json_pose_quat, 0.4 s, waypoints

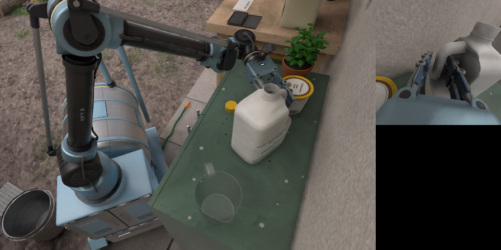R 378 683 169, 98 5 -20, 5 -100 0, 38. Camera 761 313 712, -59 11 -80, 31 95 -9
{"arm": {"position": [0.378, 0.683, 0.169], "rotation": [0.017, -0.774, -0.021, -0.633], "gripper": 0.038}}

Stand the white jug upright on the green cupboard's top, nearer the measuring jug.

{"arm": {"rotation": [0.017, -0.774, -0.020, -0.632], "gripper": 0.000}}
